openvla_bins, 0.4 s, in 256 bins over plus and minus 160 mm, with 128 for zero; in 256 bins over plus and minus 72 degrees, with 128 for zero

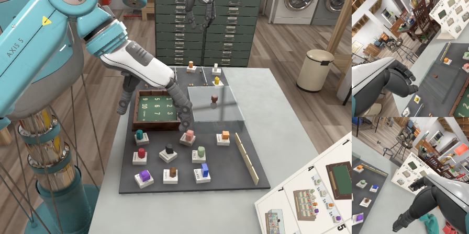R -42 -4 475, -2 79 62, 96 19 -20, 96, tips 15 -12 123, 21 106 124, 4 106 125. L 69 -285 831, -3 79 62, -96 -19 20, 12, tips 15 -33 124, 21 -60 126, 4 -61 125. Base. Camera 584, 2 -79 -62

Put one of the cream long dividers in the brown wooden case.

128 128 128 128 128 128 255 128 128 128 128 128 128 128 128 128 128 128 128 128 128 128 33 128 128 128 128 128 128 128 128 128 131 84 107
